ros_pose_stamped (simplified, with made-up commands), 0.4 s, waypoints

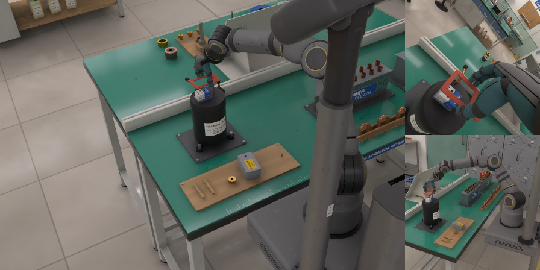R 624 70 253, 0 1 -100, 100 0 0, 48, tips 12 9 104, 20 70 105, 6 70 105. Base. Camera -506 585 1099, 69 -30 -66, -45 -89 -7
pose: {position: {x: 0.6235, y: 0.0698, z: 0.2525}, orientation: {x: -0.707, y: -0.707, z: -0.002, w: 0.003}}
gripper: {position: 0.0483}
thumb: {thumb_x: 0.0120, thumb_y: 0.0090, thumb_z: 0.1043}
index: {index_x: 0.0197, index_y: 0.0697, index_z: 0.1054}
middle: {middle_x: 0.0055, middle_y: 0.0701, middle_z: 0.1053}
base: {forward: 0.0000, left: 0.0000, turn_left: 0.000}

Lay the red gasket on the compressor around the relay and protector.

pose: {position: {x: 0.6237, y: 0.0700, z: 0.2429}, orientation: {x: -0.707, y: -0.707, z: -0.002, w: 0.003}}
gripper: {position: 0.0332}
thumb: {thumb_x: 0.0126, thumb_y: 0.0150, thumb_z: 0.1043}
index: {index_x: 0.0200, index_y: 0.0659, index_z: 0.1053}
middle: {middle_x: 0.0054, middle_y: 0.0663, middle_z: 0.1044}
base: {forward: 0.0000, left: -0.0001, turn_left: 0.000}
